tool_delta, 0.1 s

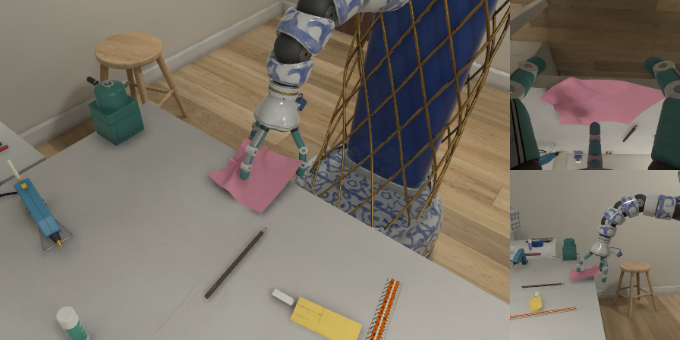R 26 608 655, -19 95 -24, 41 -15 -90, 132, tips 0 -74 147, 64 37 147, -64 37 146. Camera 618, 0 69 72, 100 -1 0

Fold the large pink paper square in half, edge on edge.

R500500517500500500499t500500500i501500500m500500500
